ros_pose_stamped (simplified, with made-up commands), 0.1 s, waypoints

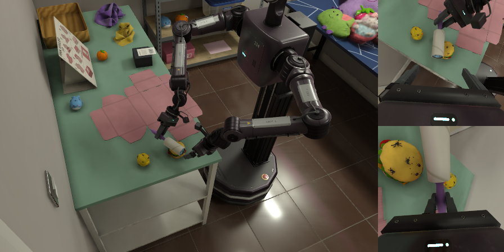R 625 59 875, 63 28 -72, 64 32 69, 21. L 520 240 945, 24 -52 -82, -91 -42 0, 110. Base. Camera 917 955 2015, -30 -59 -75, -91 41 4
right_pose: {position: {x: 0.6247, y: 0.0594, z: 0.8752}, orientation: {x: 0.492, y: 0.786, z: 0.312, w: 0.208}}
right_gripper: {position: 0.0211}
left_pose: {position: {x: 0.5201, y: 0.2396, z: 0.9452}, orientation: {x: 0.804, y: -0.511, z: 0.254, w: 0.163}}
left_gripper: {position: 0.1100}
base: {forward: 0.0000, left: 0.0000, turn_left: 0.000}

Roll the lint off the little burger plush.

right_pose: {position: {x: 0.6269, y: 0.0620, z: 0.8599}, orientation: {x: 0.479, y: 0.792, z: 0.311, w: 0.215}}
right_gripper: {position: 0.0003}
left_pose: {position: {x: 0.5197, y: 0.2392, z: 0.9453}, orientation: {x: 0.807, y: -0.509, z: 0.252, w: 0.163}}
base: {forward: -0.0001, left: 0.0000, turn_left: 0.000}
